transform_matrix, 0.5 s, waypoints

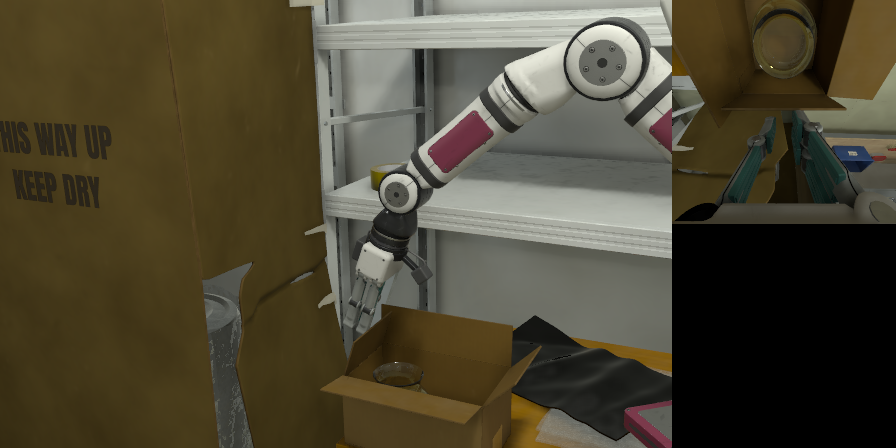R 720 509 201, 23 26 -94, -74 67 0, 20. Camera -443 790 714, 94 -20 -28, -22 -98 -5
matrix: -0.631 -0.740 0.231 0.720 -0.693 0.672 0.261 0.509 -0.348 0.005 -0.937 0.201; gripper: 0.020

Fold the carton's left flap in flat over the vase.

matrix: -0.632 -0.740 0.229 0.691 -0.694 0.672 0.259 0.477 -0.345 0.005 -0.938 0.158
